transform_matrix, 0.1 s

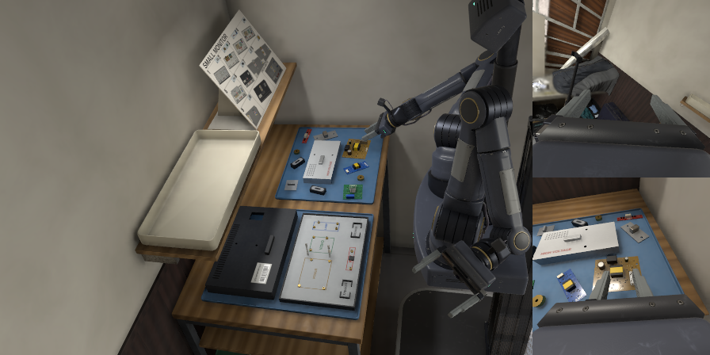R 383 -489 76, 79 -9 -61, -11 -99 0, 40. L 114 467 373, 73 68 -7, 66 -67 35, 110. Base. Camera 140 1203 1370, 30 -70 -65, -95 -25 -17
right matrix: 0.603 -0.106 0.790 0.383 -0.063 -0.994 -0.085 -0.489 0.795 0.002 -0.607 0.076; gripper: 0.040
left matrix: -0.189 0.661 0.726 0.114 0.301 -0.665 0.683 0.467 0.935 0.347 -0.073 0.373; gripper: 0.110
base: 0.000 0.000 0.000

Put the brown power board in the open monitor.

right matrix: 0.573 -0.100 0.813 0.387 -0.057 -0.995 -0.082 -0.478 0.817 0.001 -0.576 0.076
left matrix: -0.189 0.661 0.726 0.114 0.301 -0.665 0.683 0.467 0.935 0.348 -0.074 0.373
